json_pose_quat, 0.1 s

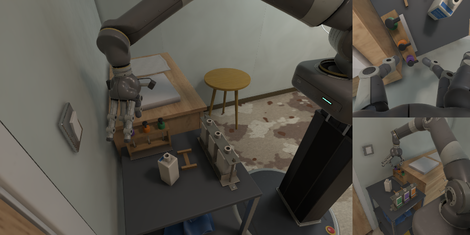R 750 -74 1038, 1 8 -100, 32 95 7, 58, tips 0 -42 176, 30 125 157, 0 39 178, -30 124 158. Base. Camera 636 487 1461, -6 -78 -62, -99 13 -7
{"arm": {"position": [0.750, -0.074, 1.038], "rotation": [0.002, -0.161, -0.986, -0.038], "gripper": 0.058, "thumb": [0.000, -0.042, 0.176], "index": [0.030, 0.125, 0.157], "middle": [0.000, 0.039, 0.178], "ring": [-0.030, 0.124, 0.158]}, "base": [0.000, 0.000, 0.000]}

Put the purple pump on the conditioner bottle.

{"arm": {"position": [0.774, -0.081, 1.037], "rotation": [-0.003, -0.112, -0.993, -0.035], "ring": [-0.030, 0.126, 0.156]}}
